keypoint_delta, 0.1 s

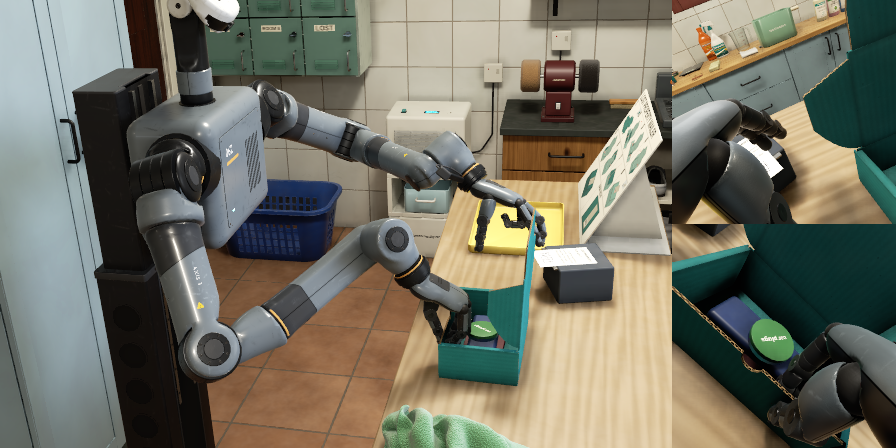R 154 800 1336, -3 100 1, 99 3 -14, 0, tips 17 39 123, 24 53 125, 6 51 124, -13 48 120. L 304 722 1553, 7 93 -36, -95 17 26, 96, tips 17 13 122, 29 -106 123, 6 -107 125, -13 -41 67. Base. Camera 1688, -2 39 92, 100 5 0

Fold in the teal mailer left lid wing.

R501516500495500500495500500t505533483i498479489m500492496r500495498 L503501496499500501499501501t500500500i500500501m500500500r500500500 B500500500
